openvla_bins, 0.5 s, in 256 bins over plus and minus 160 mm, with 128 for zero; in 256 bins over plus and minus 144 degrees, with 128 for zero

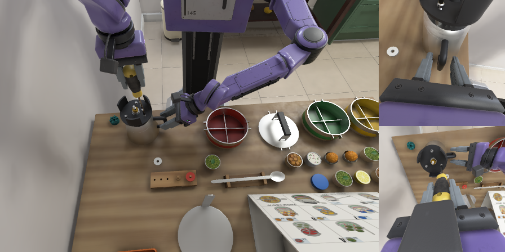R -142 -114 509, -1 50 87, 98 -16 10, 33. L -87 -19 717, -77 35 53, -6 -87 49, 40. Base. Camera 674, 1 -50 -87

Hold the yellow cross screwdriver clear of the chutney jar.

128 120 114 128 137 144 0 128 128 128 128 128 128 108 128 128 128
